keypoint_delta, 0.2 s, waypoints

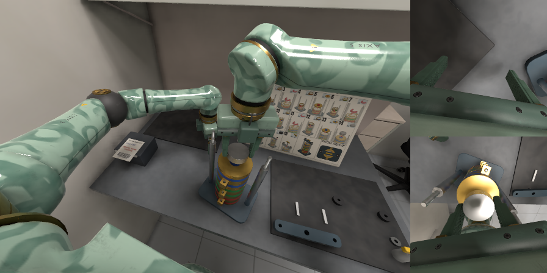R 81 293 236, 0 100 -1, 100 -1 -5, 53. L 10 476 440, -2 100 1, 19 1 -98, 110. Base. Camera 539, 0 72 70, 100 0 0

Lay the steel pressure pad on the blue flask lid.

R500502500509501500489501501 L500500500 B500500500
